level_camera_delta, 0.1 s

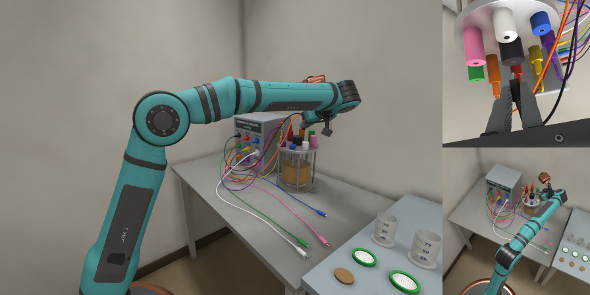R 338 198 831, -17 56 81, -98 1 -21, 12. Base. Camera 1251, -2 31 95, 100 7 0

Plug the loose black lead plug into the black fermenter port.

R493506537507501502488 B500500500
